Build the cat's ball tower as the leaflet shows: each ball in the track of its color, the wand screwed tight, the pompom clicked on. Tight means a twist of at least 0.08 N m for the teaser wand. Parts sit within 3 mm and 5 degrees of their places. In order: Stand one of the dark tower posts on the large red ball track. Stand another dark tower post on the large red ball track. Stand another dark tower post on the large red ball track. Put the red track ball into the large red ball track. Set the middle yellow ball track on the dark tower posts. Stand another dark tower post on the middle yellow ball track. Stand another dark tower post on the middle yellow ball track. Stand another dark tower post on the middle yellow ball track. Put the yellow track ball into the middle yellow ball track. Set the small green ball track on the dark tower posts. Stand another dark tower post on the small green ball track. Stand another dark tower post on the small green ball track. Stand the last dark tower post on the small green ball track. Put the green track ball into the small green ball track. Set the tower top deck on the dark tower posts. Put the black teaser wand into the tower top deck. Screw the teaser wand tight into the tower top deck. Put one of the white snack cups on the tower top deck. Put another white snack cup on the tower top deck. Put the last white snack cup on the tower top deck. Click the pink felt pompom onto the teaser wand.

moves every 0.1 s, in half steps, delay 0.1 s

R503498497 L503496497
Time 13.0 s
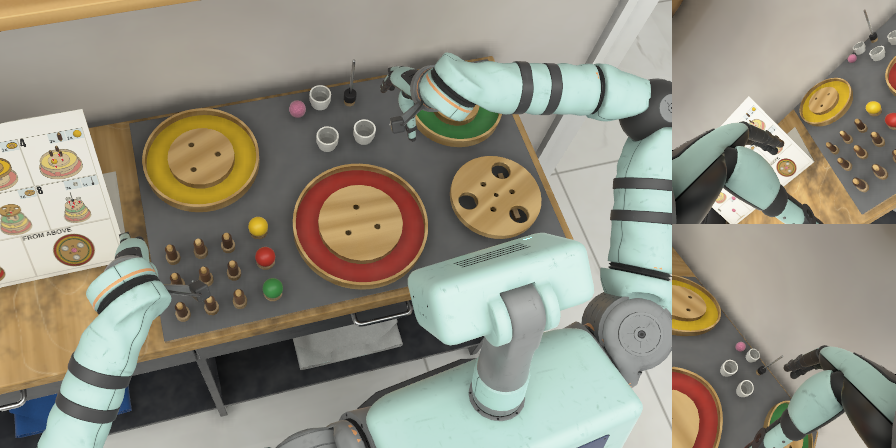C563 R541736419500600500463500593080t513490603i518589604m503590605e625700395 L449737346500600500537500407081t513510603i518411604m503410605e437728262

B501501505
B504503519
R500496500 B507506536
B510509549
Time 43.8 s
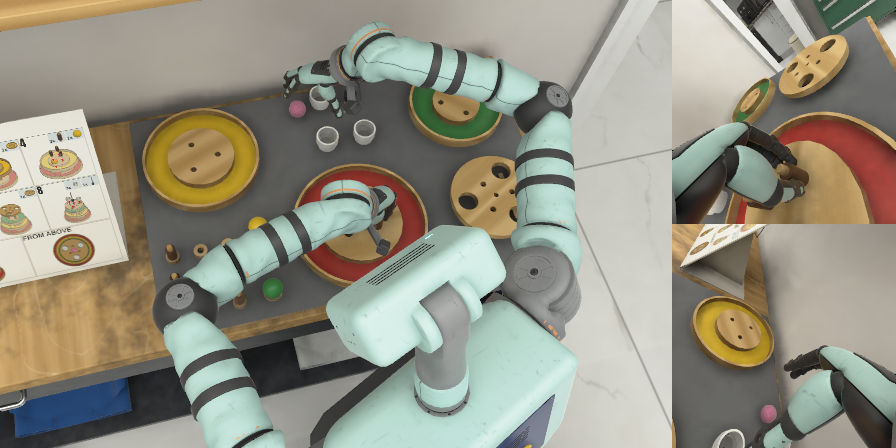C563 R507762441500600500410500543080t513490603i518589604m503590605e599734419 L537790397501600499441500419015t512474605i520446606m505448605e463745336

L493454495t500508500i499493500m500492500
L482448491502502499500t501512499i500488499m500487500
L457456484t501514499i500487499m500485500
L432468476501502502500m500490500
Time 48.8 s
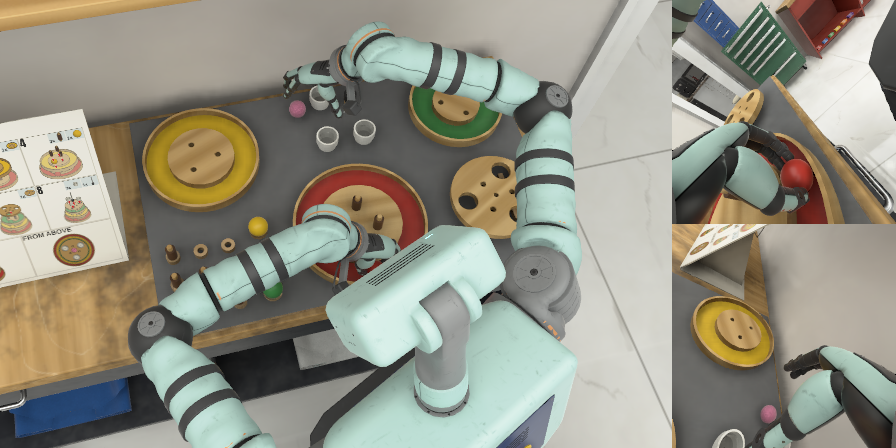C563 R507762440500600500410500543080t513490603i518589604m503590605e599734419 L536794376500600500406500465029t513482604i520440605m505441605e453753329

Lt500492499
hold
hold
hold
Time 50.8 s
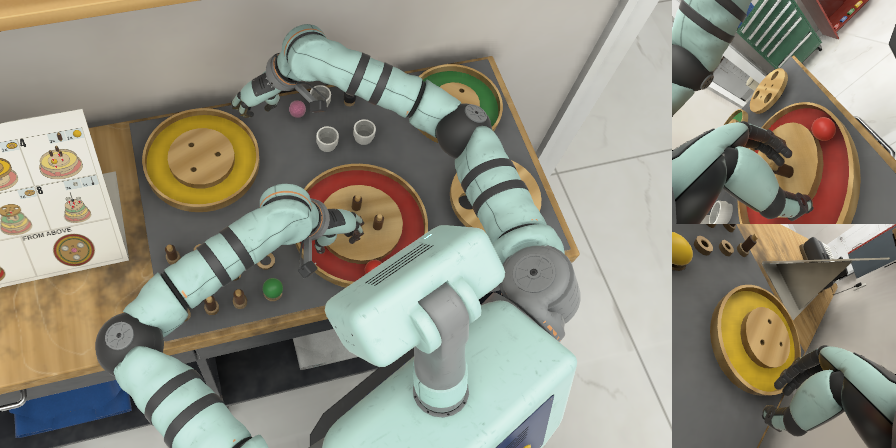C563 R481781450500596529404508473023t513523604i518557605m504559605e570747417 L516783384495600503413497451044t512489605i520433605m505432605e445744323

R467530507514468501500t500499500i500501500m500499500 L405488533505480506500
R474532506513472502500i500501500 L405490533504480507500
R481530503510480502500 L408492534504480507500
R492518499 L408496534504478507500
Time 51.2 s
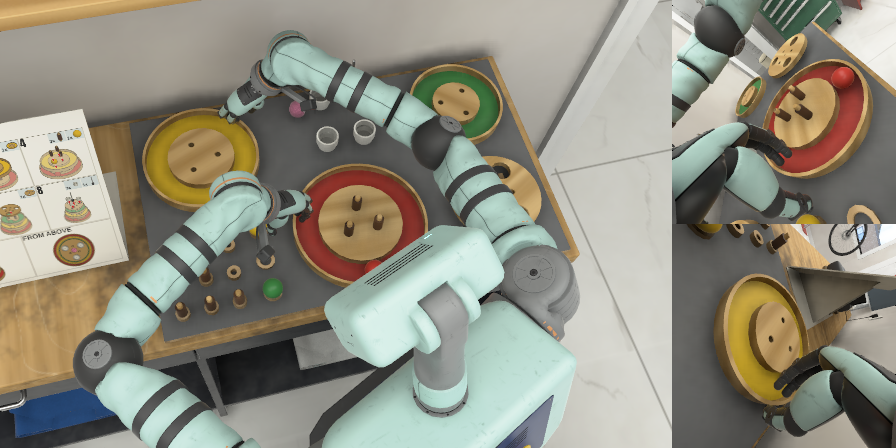C563 R474788452492593537412511453022t513523604i518557605m504558605e560750413 L494781392490599505421495438044t512489605i520433605m505432605e439742317

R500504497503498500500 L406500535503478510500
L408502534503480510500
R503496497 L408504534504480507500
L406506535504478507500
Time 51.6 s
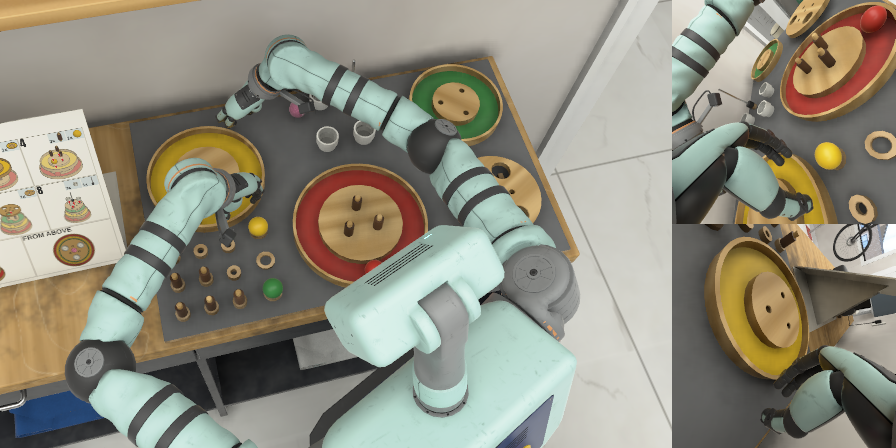C563 R473790452491592538413511451024t513521604i518558605m504558605e558752412 L473782400484599505433492427044t512489605i520433605m505432605e437742314

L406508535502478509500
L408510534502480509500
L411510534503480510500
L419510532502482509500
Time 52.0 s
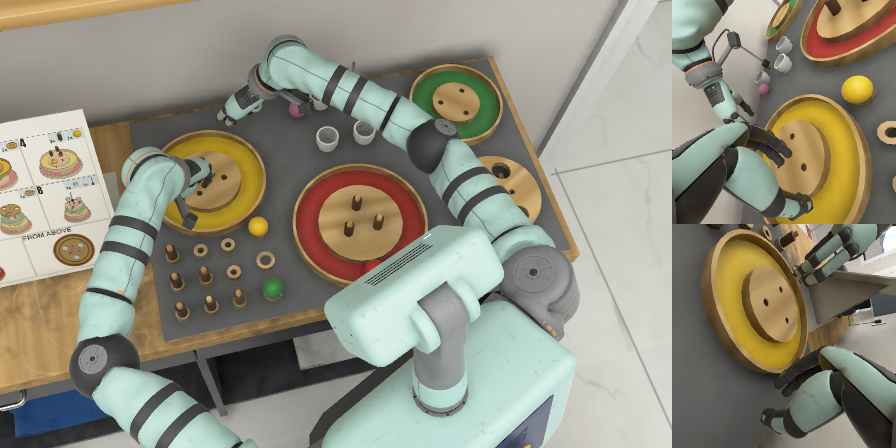C563 R473790452491592538413511451024t513521604i518558605m504558605e558752412 L451785408478598503446490417044t512489605i520433605m505432605e438743315

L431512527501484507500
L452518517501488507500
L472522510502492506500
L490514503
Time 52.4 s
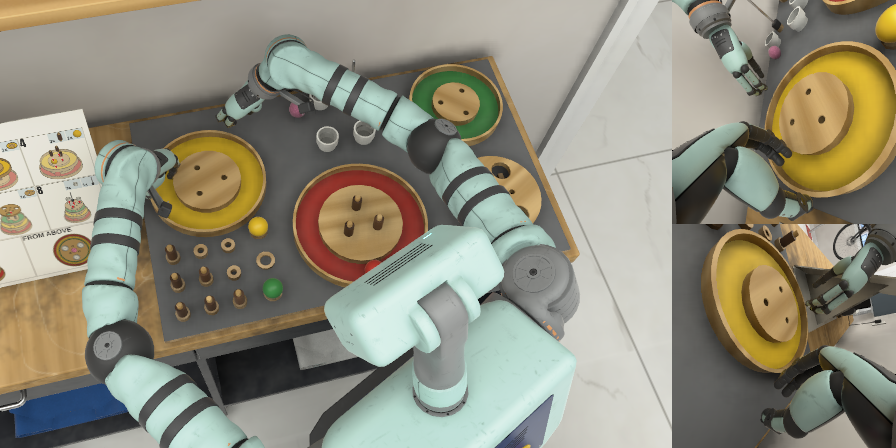C563 R473790452491592538413511451024t513521604i518558605m504558605e558752412 L437789413474597500455488411044t512489605i520433605m505432605e442744320

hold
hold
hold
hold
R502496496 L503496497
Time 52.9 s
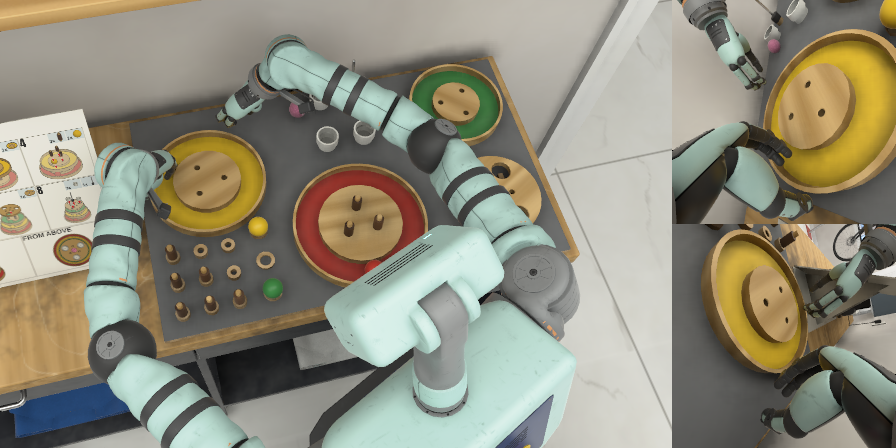C563 R473790452491592538413511451024t513521604i518558605m504558605e558752412 L436790414473596501456488411044t512489605i520433605m505432605e443745321

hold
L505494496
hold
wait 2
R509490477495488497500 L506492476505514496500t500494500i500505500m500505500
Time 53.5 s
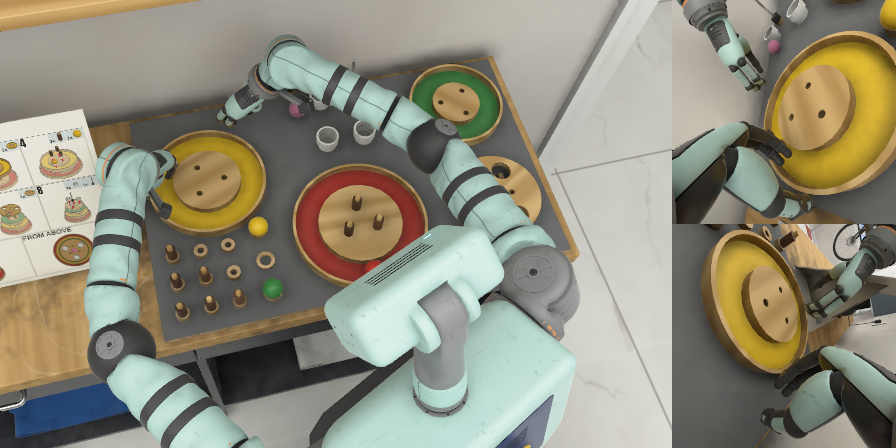C563 R473790452491592538413511451024t513521604i518558605m504558605e558752412 L437790414473596501456488411044t512489605i520433605m505432605e443745320

R516482457489476493500 L512486456509526495500
R518480450488472492500 L512484446510530494500i500505500m500505500
R517486452489472491500 L512488446509530492500t500495500i500505500m500505500
R513502463491478492500 L511502457508524494500t500499500i500501500m500501500
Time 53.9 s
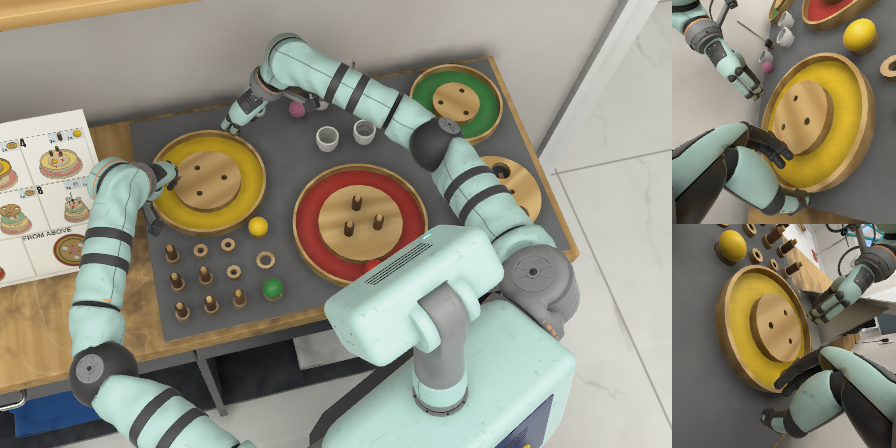C563 R475788445489594531422511439024t513521604i518558605m504558605e560751413 L439788407476597510443494418034t512484605i520437605m505437605e436747311

R509514474492486494500 L508516472505518493500t500495499i500503500m500502500
R505510485 L504512486t500498500m500502500
R503502495499498498500 Lt500497499
Lt501493498i499504499m500504499
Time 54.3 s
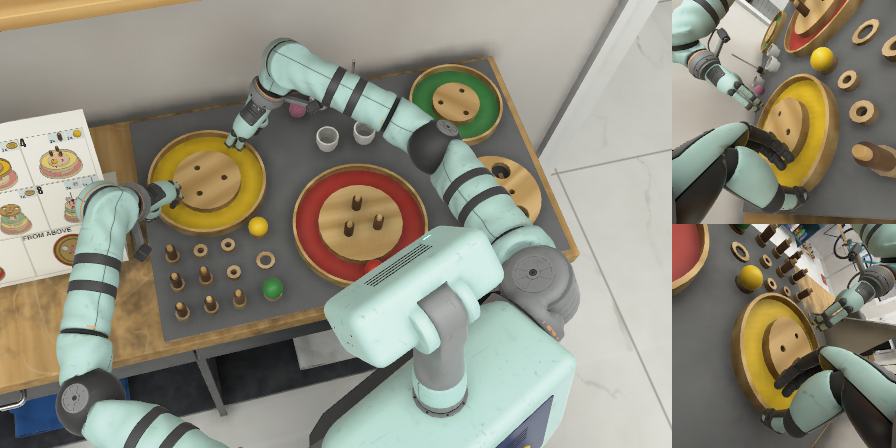C563 R477790439491596525430512430024t513521604i518558605m504558605e559752412 L440790401482597517432500427027t513480604i520441605m505440605e433751305

L503496497t500499500i500501500m500501500
R503498497 L503500497t500501500
R503510497 L503512497
R502524499 L502524499
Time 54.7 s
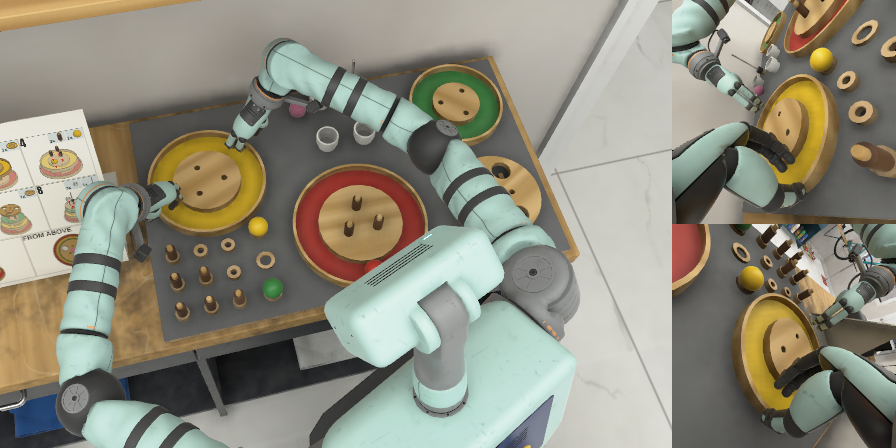C563 R477790439491596525430512429024t513521604i518558605m504558605e559752412 L440790400482597517432500427023t513478604i520442605m505442605e433752305

R502530499 L502530499
R502528496 L502528499e507512505
R503514497 L503516497
R503500497
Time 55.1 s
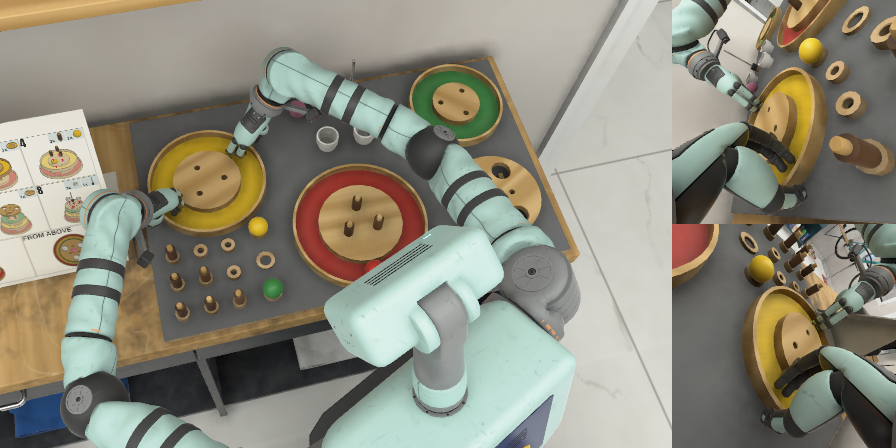C563 R477797439491596525430512429024t513521604i518558605m504558605e558756411 L440797401482597516432500427024t513479604i520442605m505442605e434754305

R503500497
hold
Rt500501500i500499500m500497500 Lt500499500i500502500m500503500
Rt500504500i500497500m500495500 Lt500497500i500504500m500505500
Rm500495500 Lm500505500
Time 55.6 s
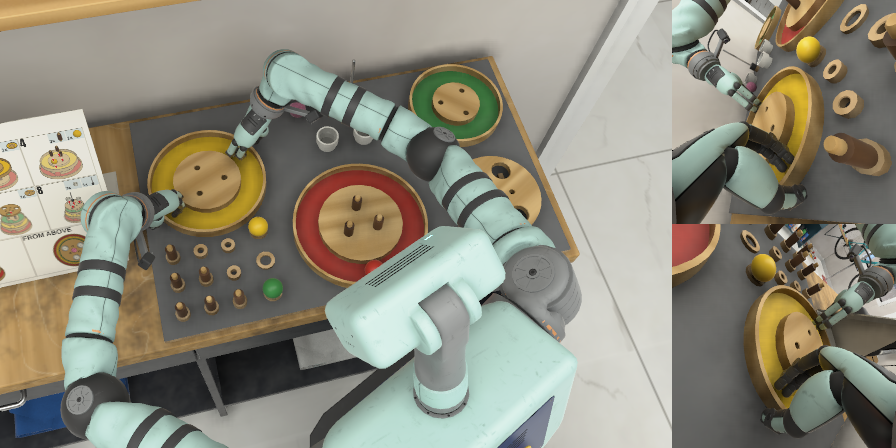C563 R477797439490596525430511429023t513521604i517557605m504558605e558756411 L440797400483597517432500427024t513479604i520443605m505442605e434755305

Ri500496500m500495500 Lt500497501i500505500m500505500
Rt500503500i500496500m500495500 Lt500497501i500505500m500505500
Rm500495500 Lt500497500i500506500m500505500
Rt500503500i501496500m500495500 Lt500495500i500506500m500505500
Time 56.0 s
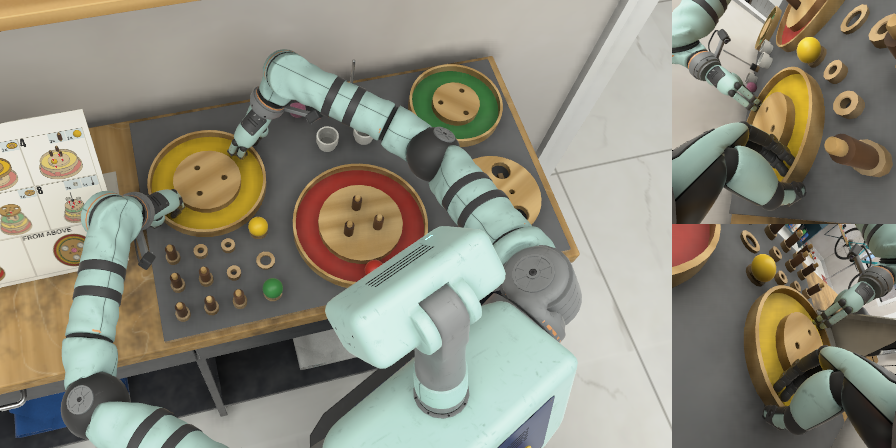C563 R477797439490596525430511429015t513525604i517554605m504551605e558756411 L441797400483597517432501427016t513476605i520446606m505449605e434755305

Rt500503500i501496500m500495500 Lt500494500i500507500m500505500
Rt500503500i500496500m500495500 Li500507499m500505500
Rt500503501i500496501m500495500 Lt500495500i500508499m500505500
Rt499503500i500496500 Lt500495499m500500499
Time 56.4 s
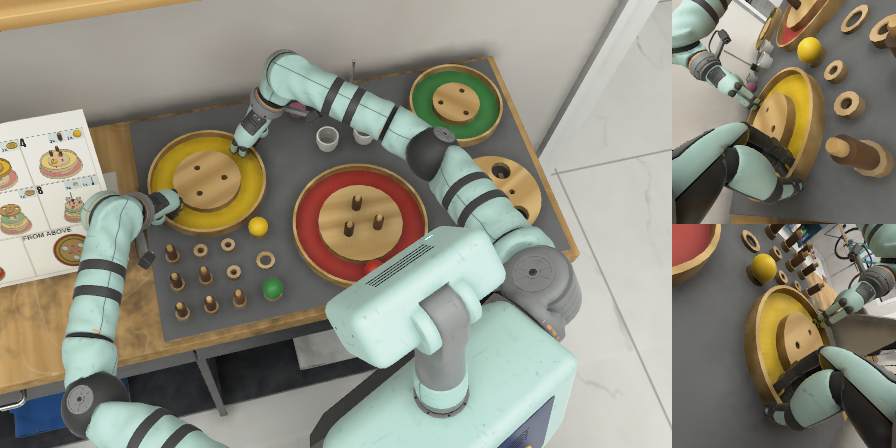C563 R477797439491596525430511429006t513528604i518549605m504545606e558756411 L441797401483597517432501427005t513470605i520452606m505454606e434755305

Rt499504500i500495500m500500499 Lt500498500i500501500m500502499
Rt500502500m500498499 Lt501489496i498505498m499507497
Rt501511496i499494497m500494497 Lt502479491i497510495m499512494
Rt502520491i499488494m501491495 Lt503474487i497513494m498514492
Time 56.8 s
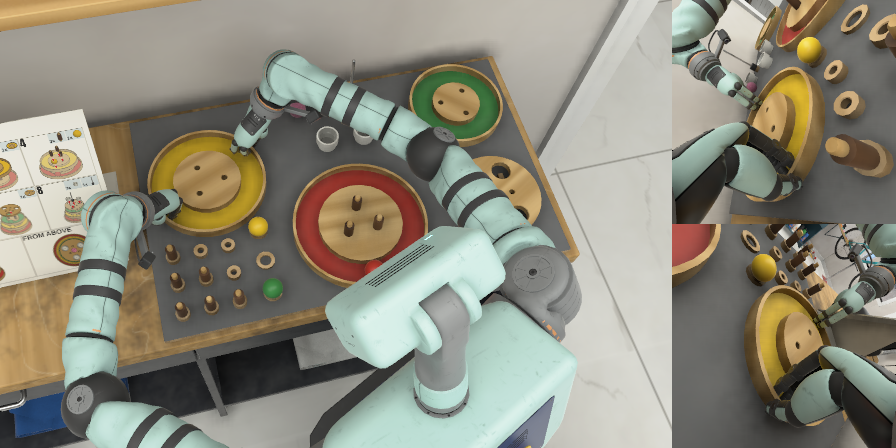C563 R477797439491596525430511429002t513530605i518545606m503545606e558756411 L441797400483597517432500427001t513468605i520455606m506455606e434755305

Rt503526487i499485492m501489494 Li497513494m498514492
R502494499 L500496497t503475487m496514492
R505480496 L502484496
R508464494 L505466493i497513494
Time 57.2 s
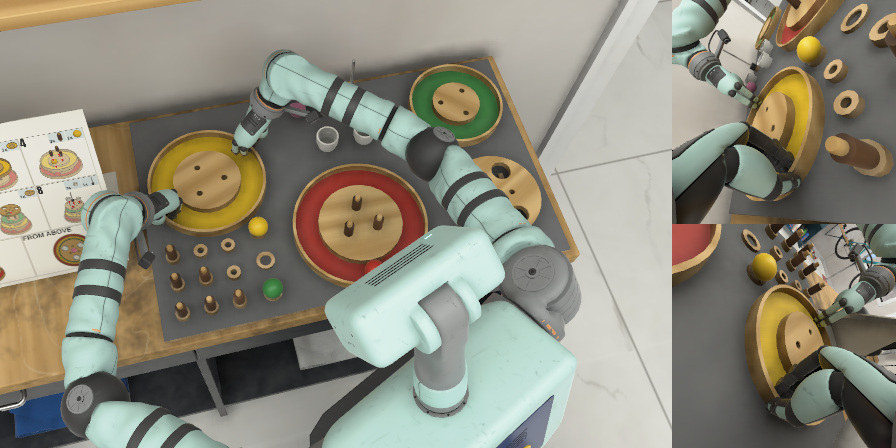C563 R477797439491596525430512429000t513533604i517544605m506543605e558756411 L441797401483597517432500427000t513467604i520456605m506455606e434754305

R518452484t503523489e522480513 L515450484501502502500
R532446473500502500500 L526444475
R546440464500504500500 L535442467500504500500
R553440458500506500500 L543442461499506498500
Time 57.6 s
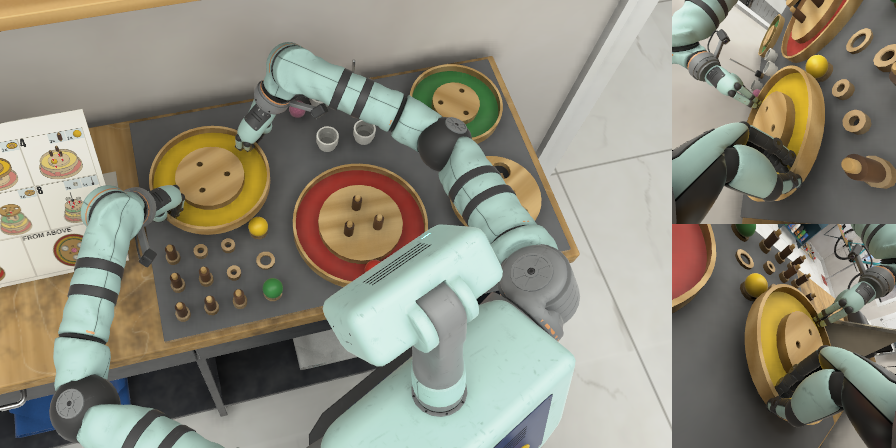C563 R480789436491596525430512430000t513533604i517544605m506543605e565753414 L443789398482597517431500427000t514467604i523456605m507456605e431750302

R561448451500506500500 L551448454498506501500
R567460446499504498500 L558458451498506501500
R571474442499504498500m498488494 L563472447499506498500
R573486438499506498500 L564484443499506498500
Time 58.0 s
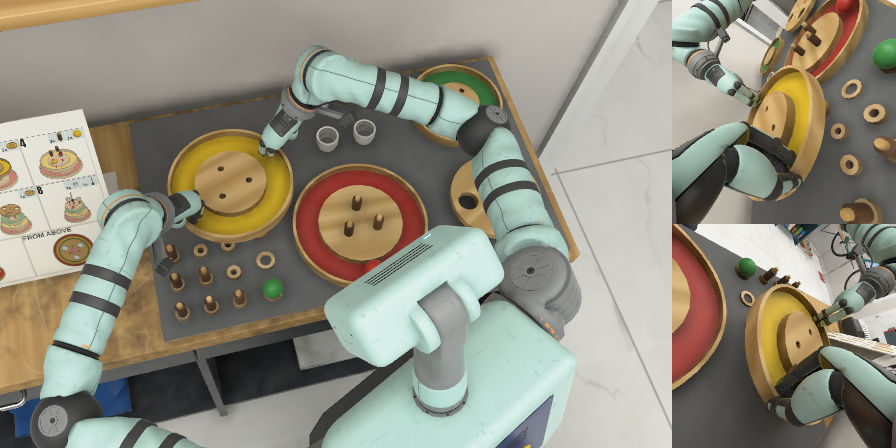C563 R493778426491596527427512433000t513533604i517544605m506543605e581749419 L455778389482597518429500430000t514467604i523456605m507456605e428744296

R573492438499506498500 L564492443499506498500
R570496440496504498500 L561496445497508500500
R564498446496504498500 L555498451
R556498455499504498500 L548498457500504500500
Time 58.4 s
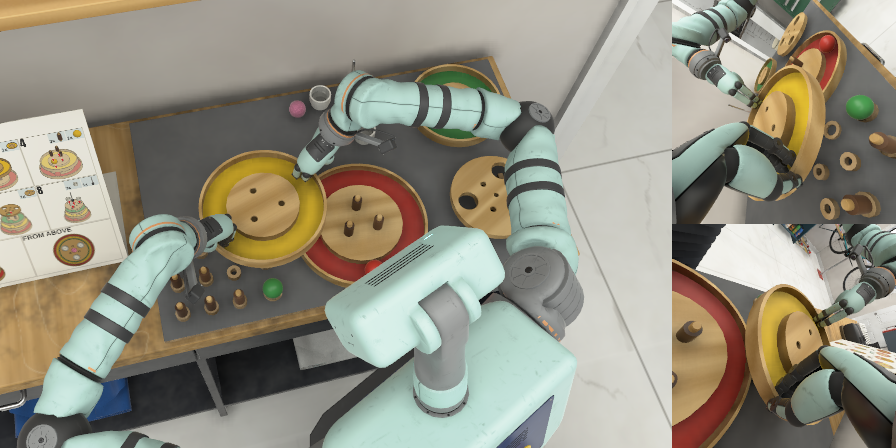C563 R508776412492596527424512436000t513533604i517544605m505543606e598747419 L469776377484597518426500433000t514467604i523456605m507456605e426742290

R544496465 L540498464500504500500
R532496473499502498500 L531496471
R518498484 L517496483t503474487i493513494
R509498495
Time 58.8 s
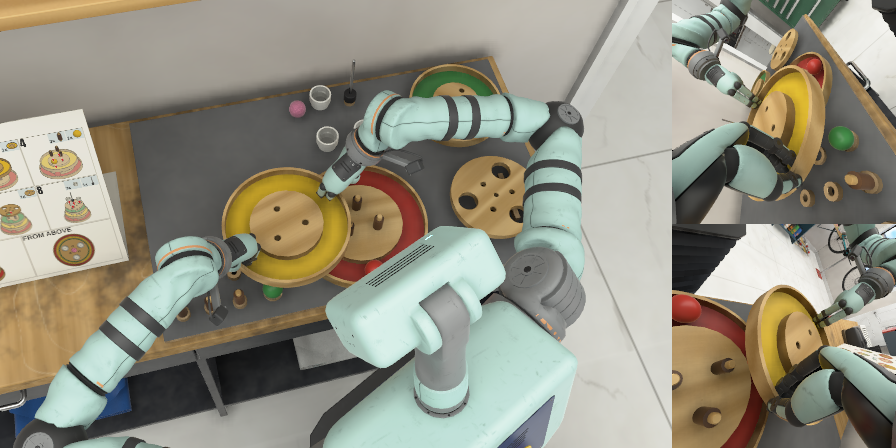C563 R518776404493596527423511437000t513533604i517544605m505543606e608745417 L477776370484597519425500434000t514467604i523456605m507456605e425741287

L500498497
hold
hold
B500501491
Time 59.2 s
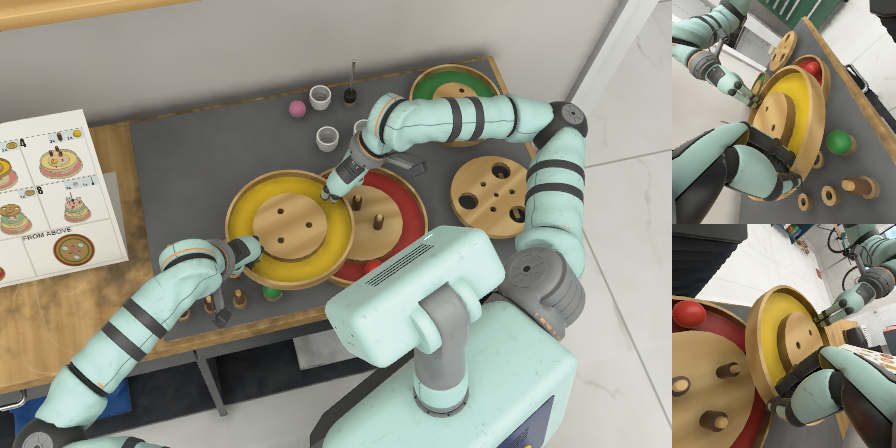C563 R519776403493596526423511437000t513533604i517544605m505543606e609744417 L478776369484597519424500435000t514467604i523456605m507456605e425741287

B500502474
B500504458
B500505446
Li494514493m497513493 B499506439
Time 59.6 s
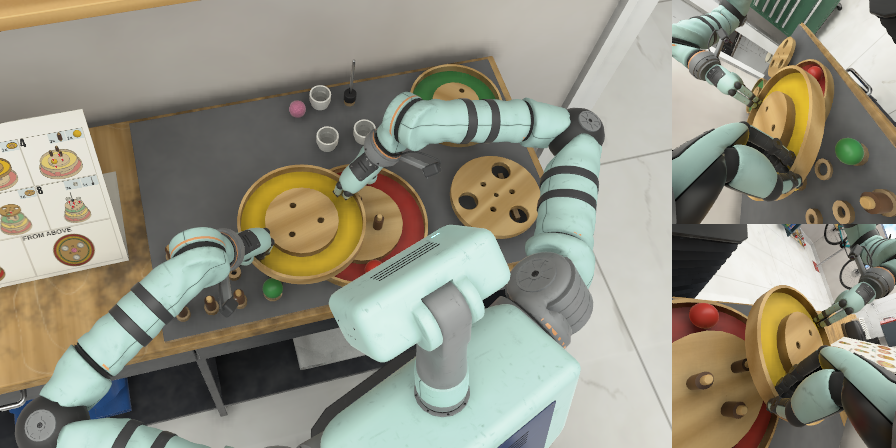C563 R527776406495596526418512443000t513533604i517544605m505543606e618744413 L484776374486597520420500440000t514467604i523456605m507456605e425741297

B499506438
B500505442
B500504453
Li500513494m497515492 B500503468
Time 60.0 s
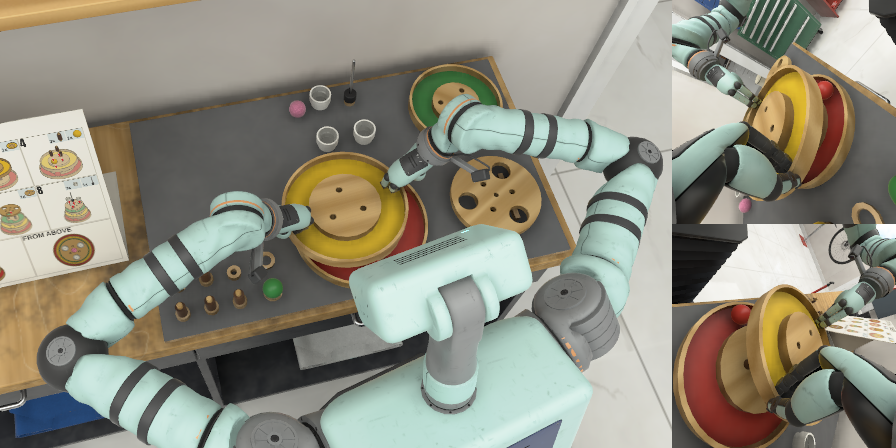C563 R548776408500596527409511459000t513533604i517544605m505543606e639744399 L500776386489597522410500456000t513467604i517456605m506455606e428741320

B500502485
L497496497500500500500
hold
Rt504523488m499487492
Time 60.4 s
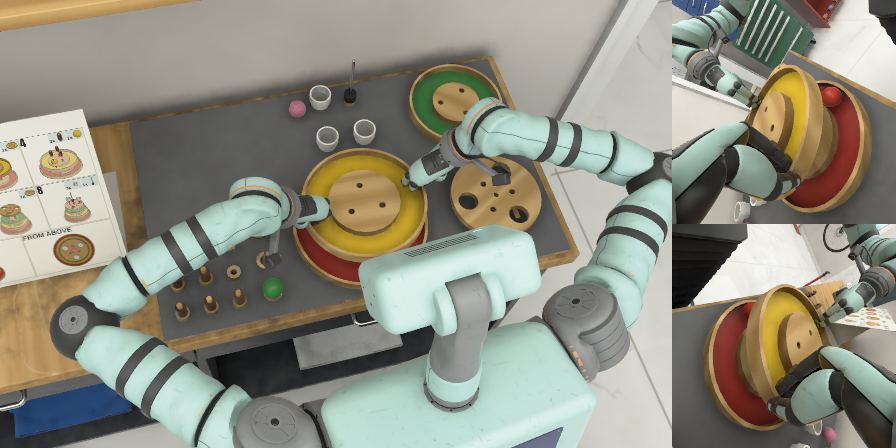C563 R555776409502596527407511465000t513533604i517544605m505543606e645744393 L505776389491597522407500462000t513467604i517456605m507455606e430741328

hold
hold
R500506497503500500500 L500506497503500500500
R500514497504500502500 L500514497504500502500t503475488m497515491
